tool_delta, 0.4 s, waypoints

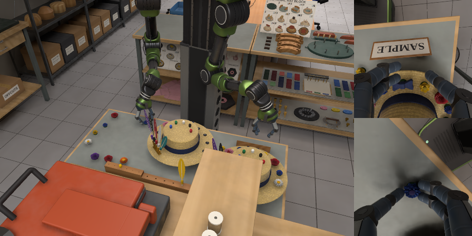R -186 1066 1307, 6 99 -11, 87 0 49, 22, tips 0 -23 145, 12 17 147, -12 15 147. L 410 955 1074, 0 100 0, 88 0 -48, 40, tips 0 29 146, 12 -28 146, -12 -28 146. Base. Camera 1086, -1 62 78, 100 1 0

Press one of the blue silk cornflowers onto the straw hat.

R480513464501501494483t500511497i500492497m500494496 L500500500500500500499t500500500i500500500m500500500 B500500500
